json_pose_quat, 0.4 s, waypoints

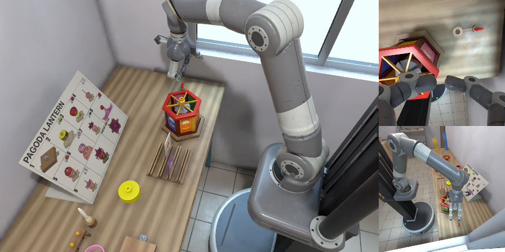R 560 -250 212, 0 0 -100, -9 -100 0, 10, tips 0 -20 157, 30 122 160, 0 14 159, -30 122 160. Base. Camera 190 511 970, 25 -55 -79, -92 -38 -2
{"arm": {"position": [0.560, -0.250, 0.212], "rotation": [0.000, 0.999, -0.044, -0.001], "gripper": 0.010, "thumb": [0.000, -0.020, 0.157], "index": [0.030, 0.122, 0.160], "middle": [0.000, 0.014, 0.159], "ring": [-0.030, 0.122, 0.160]}, "base": [0.000, 0.000, 0.000]}

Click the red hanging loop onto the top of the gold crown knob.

{"arm": {"position": [0.583, -0.294, 0.181], "rotation": [-0.001, 0.959, 0.283, 0.001], "gripper": 0.011, "thumb": [0.000, -0.019, 0.158], "index": [0.030, 0.125, 0.157], "middle": [0.000, 0.017, 0.161], "ring": [-0.030, 0.125, 0.156]}}
